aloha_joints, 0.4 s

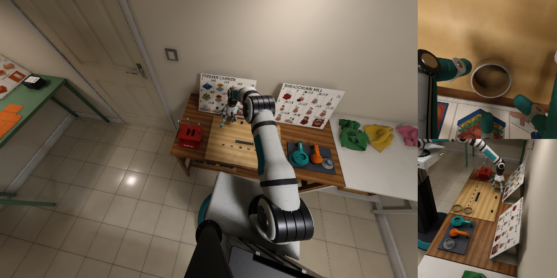R joints -23 75 56 0 49 -32, 692 262 67, 0 -1 -100, 58 82 -1, 70, tips 0 -43 145, 113 -37 129, 25 35 145, -25 35 145, -111 -36 131. Torso joints 886. Base. Camera 5 210 963, 45 14 -88, 31 -95 0
[-0.393, 1.311, 0.975, -0.005, 0.858, -0.560, 0.44, 0.000, -0.043, 0.145, 0.113, -0.037, 0.129, 0.025, 0.035, 0.145, -0.025, 0.035, 0.145, -0.111, -0.036, 0.131, 0.886, 0.000, 0.000, 0.000]

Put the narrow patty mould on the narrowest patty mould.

[-0.403, 1.359, 0.912, -0.004, 0.872, -0.530, 0.44, 0.000, -0.042, 0.145, 0.113, -0.037, 0.128, 0.025, 0.035, 0.145, -0.025, 0.035, 0.145, -0.114, -0.037, 0.128, 0.886, 0.000, 0.000, 0.000]
